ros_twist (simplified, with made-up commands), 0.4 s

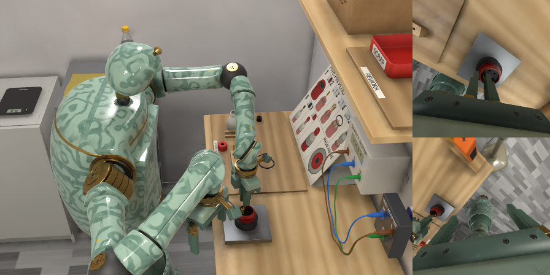R 332 -333 312, 0 0 -100, -50 -87 0, 110. L 428 -19 99, 0 -2 -100, 44 -90 2, 13. Base. Camera 386 -1090 1216, -6 78 -63, 100 6 -2

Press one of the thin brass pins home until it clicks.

right_twist: {linear: {x: 0.000, y: -0.001, z: 0.000}, angular: {x: 0.00, y: 0.00, z: 0.00}}
right_gripper: {position: 0.110}
left_twist: {linear: {x: -0.004, y: 0.046, z: 0.065}, angular: {x: 0.00, y: 0.00, z: -0.22}}
left_gripper: {position: 0.014}
cmd_vel: {linear: {x: 0.000, y: 0.000}, angular: {z: 0.000}}
